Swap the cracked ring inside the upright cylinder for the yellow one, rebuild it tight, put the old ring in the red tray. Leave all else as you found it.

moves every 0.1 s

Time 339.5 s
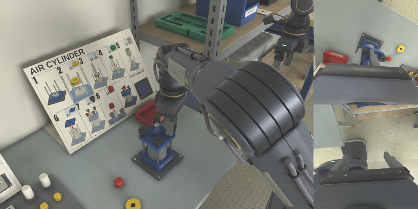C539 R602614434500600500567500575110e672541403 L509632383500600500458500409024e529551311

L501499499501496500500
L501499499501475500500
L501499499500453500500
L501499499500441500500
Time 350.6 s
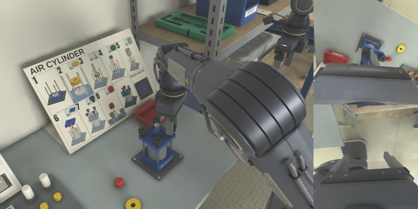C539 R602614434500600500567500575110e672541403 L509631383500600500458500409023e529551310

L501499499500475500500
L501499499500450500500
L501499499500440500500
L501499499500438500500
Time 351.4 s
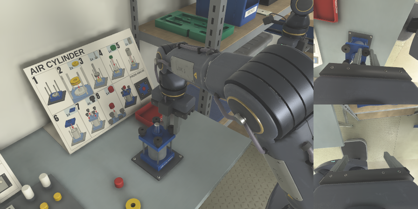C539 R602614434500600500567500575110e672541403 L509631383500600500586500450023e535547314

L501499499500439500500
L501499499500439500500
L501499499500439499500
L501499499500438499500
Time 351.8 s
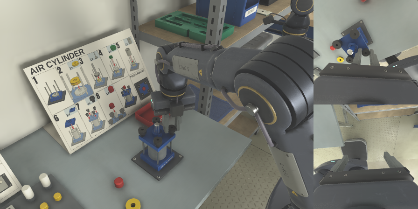C539 R602614434500600500567500575110e672541403 L509631383500600500593500536023e539545316

L501499499500439499500
L501499499500439499500
L501499499500439500500
L501499499500438500500
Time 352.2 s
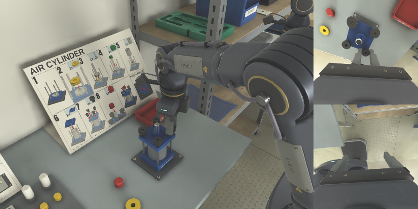C539 R602614434500600500567500575110e672541403 L509631383500600500530500595023e542544318

L501499499500438500500
L501499499500438500500
L501499499501440500500
L501499499501439500500e505498504
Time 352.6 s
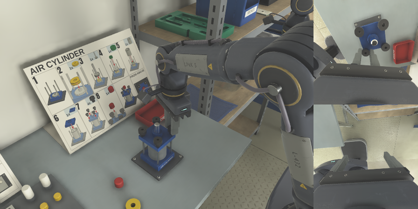C539 R602614434500600500567500575110e672541403 L509631383500600500445500583023e546542321

L501497499500438500500
L501496499500442500500
L501497499500464500500
hold
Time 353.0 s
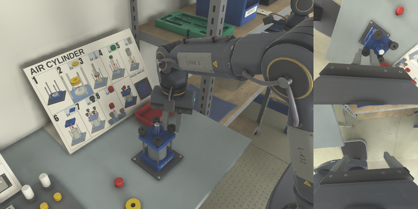C539 R602614434500600500567500575110e672541403 L509630383500600500402500522023e549541322

hold
L500499499500500500500
L500498499
L500490500
L500480500
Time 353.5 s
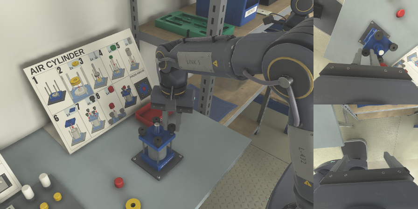C539 R602614434500600500567500575110e672541403 L509629383500600500402500520023e549541322

L499473499500502500500
L496473497500505500500
L487479494500513500500
L477489491500522500500
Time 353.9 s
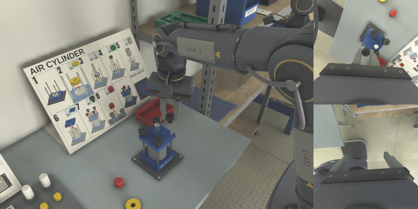C539 R602614434500600500567500575110e672541403 L506619382500600500404500529023e549541319

L464498487500534500500
L456503484500543500500
L452512482500549500500
L454520483500550500500
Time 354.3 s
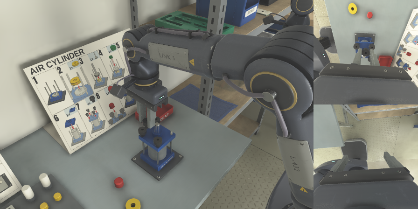C539 R602614434500600500567500575110e672541403 L489620376501600500436500577023e541545320

L457531484500551501500
L462537485501551501500
L465541487501551501500
L465542487500552501500
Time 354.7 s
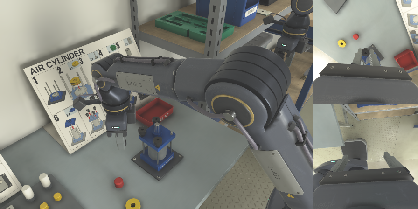C539 R602614434500600500567500575110e672541403 L472635371500600500504500600023e529553322

L468541488500549501500
L471538489500544500500
L480533493500531500500
L489529496500519501500
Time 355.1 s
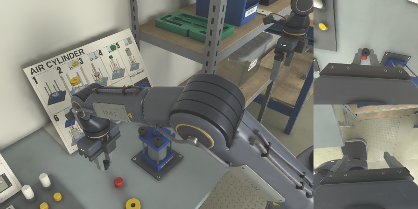C539 R601614434500600500567500575110e672541403 L460652366501600500561499579023e517563322

L497523498
L500516499
L500508499500500500500
hold
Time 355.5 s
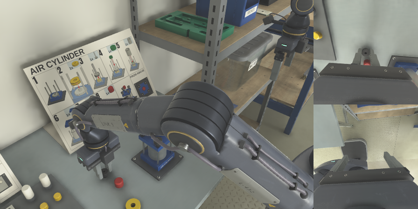C539 R602614434500600500567500575110e672541403 L459659366500600500567500575023e515566323

hold
hold
L501500500500500500515
L501500500500500500513
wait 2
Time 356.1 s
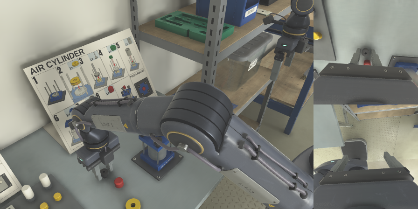C539 R602614434500600500567500575110e672541403 L459660366500600500567500575036e514567323

hold
hold
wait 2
L502488500500504500500
L504477501500511500500
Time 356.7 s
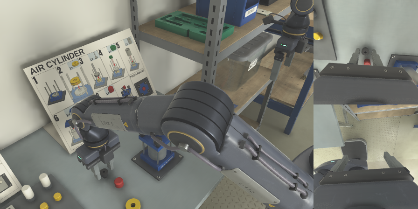C539 R601614434500600500567500575110e672541403 L459657366500600500570500572036e515566323

L510468505500529501500
L516466508500547500494
L519467509500556500500
L519469509500559500500
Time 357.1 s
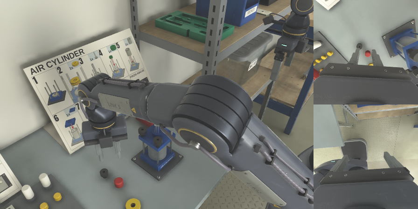C539 R602614434500600500567500575110e672541403 L465643370500600500599500512032e519561319

L519470510500560500500
L519469510500561500500
L520471510500560500500
L522472511500560500500
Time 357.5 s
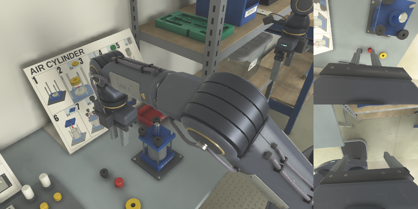C539 R602614434500600500567500575110e672541403 L473631374500600500572500431030e522557315

L525477512500562500500
L526482513500560500500e501499495
L526488514500555500500e499501497
L525493513500548500500
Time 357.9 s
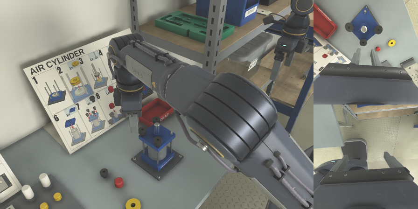C539 R602614434500600500567500575110e672541403 L484624380500600500496500400030e523556312

L518504509500533500500
L510515504500518500500
L504520501500507500500
L502518500500502500470
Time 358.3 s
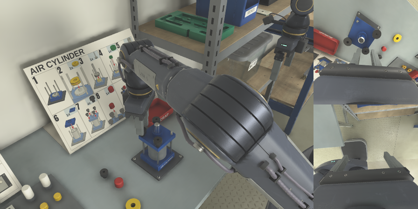C539 R602614434500600500567500575110e672541403 L488630382500600500471500404030e522557312

L501511500
L501504499
hold
hold
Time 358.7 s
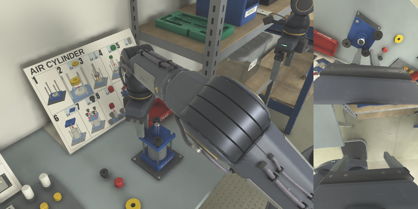C539 R602614434500600500567500575110e672541403 L488632382500600500471500404024e521557313

hold
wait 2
L500499499500475500500
L500499499500450500500
L500499499500439500500
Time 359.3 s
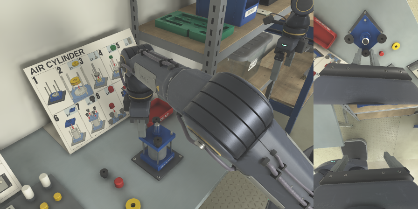C539 R602614434500600500567500575110e672541403 L488632382500600500506500400024e523556314

L500499499500439500500
L500499499500438500500
L500499498500438500500
L500499498500438500500
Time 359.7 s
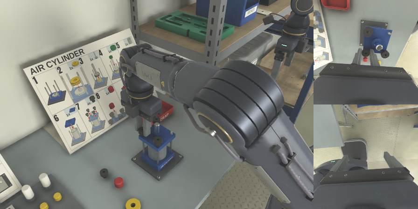C539 R602614434500600500567500575110e672541403 L488632382500600500582500443024e526554317

L501499498500439500500
L501499498500437500500
L501499498500439500500
L501499498500439500500
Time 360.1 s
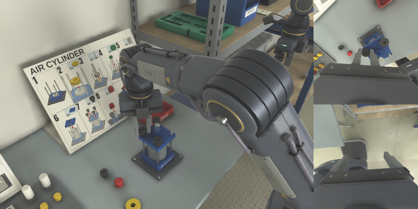C539 R602614434500600500567500575110e672541403 L488632382500600500596500527024e530551319

L501499498500438500500
L502499498500438500500
L502498498500439499500
L502498498500439499500
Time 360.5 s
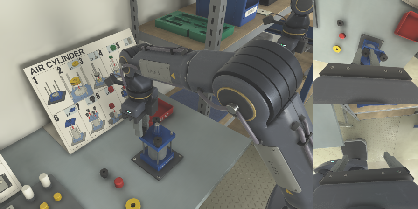C539 R602614434500600500567500575110e672541403 L487632382500600500539500592024e534549323

L502498498500437499500e506497506
L502498499500438500500
L502498499500439500500
L502498499500438500500
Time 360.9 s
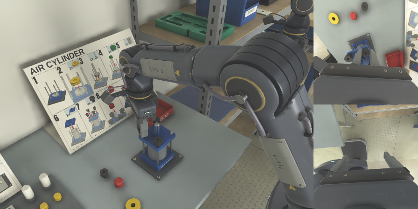C539 R602614434500600500567500575110e672541403 L487632382500600500453500588024e537548326

L502498499501437500500
L502498500501438500500
L502498500501443500514
L501498500500464500506
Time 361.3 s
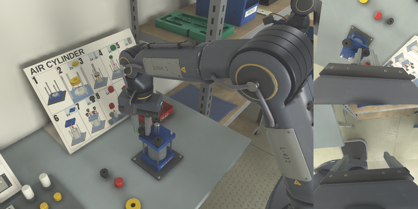C539 R602614434500600500567500575110e672541403 L488632382500600500402500518024e541547330

L501498500500486500500
hold
hold
hold
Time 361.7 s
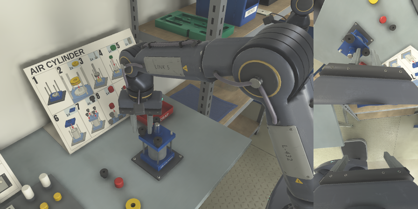C539 R602614434500600500567500575110e672541403 L488631382500600500400500506030e541547330

L501500499500505500500
L501500499500525500500
L500500499500547500500
L500500499500559500500
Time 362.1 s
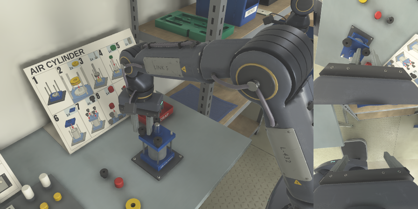C539 R602614434500600500567500575110e672541403 L488632382500600500408500540030e540547329

L501499499500562500500
L501499499500561500500
L500499499500561500500
L500499499500562500500
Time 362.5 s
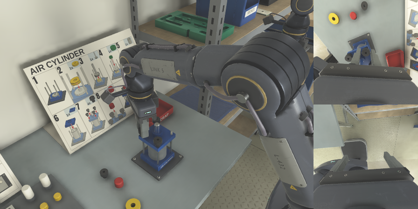C539 R602614434500600500567500575110e672541403 L488632382500600500474500597030e536548325

L501499499500561500500
L501500499500560500500
L501500500500561500500
L501500500500561500500
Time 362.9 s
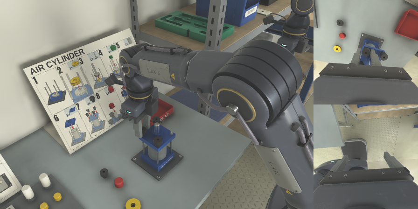C539 R602614434500600500567500575110e672541403 L488632382500600500560500580030e532550322

L501499499500561500500
L501499499500561500500
L500499499500562501500
L500500499500562501500
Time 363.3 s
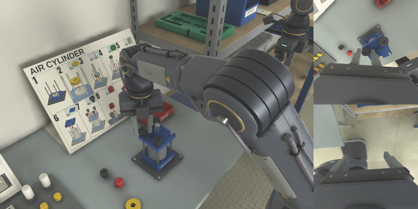C539 R602614434500600500567500575110e672541403 L488631382500600500600500505030e529551319

L501500499500562500500e489508492
L501500500500562500500
L500499500500562500500
L501499499500563500500
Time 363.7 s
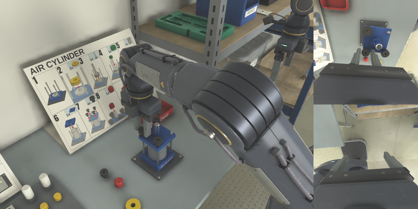C539 R602614434500600500567500575110e672541403 L488632382500600500565500424030e525554315

L501499499500561500500
L501500499500561500500
L500499500500556500470
L501499500500537500500
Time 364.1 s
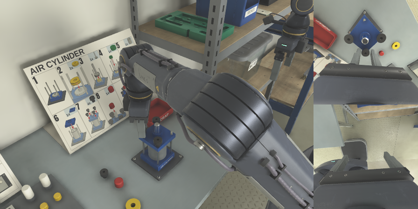C539 R602614434500600500567500575110e672541403 L488632382500600500484500401030e522557313

L501499499501514500500
hold
L501499499500496500500
L501499499500475500500
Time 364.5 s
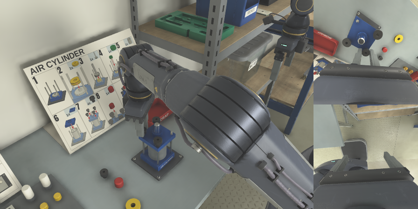C539 R602614434500600500567500575110e672541403 L488631382500600500473500404023e522557313

L501499499500452500500
L501499499500440500500
L501499499500438500500
L501499499500438500500
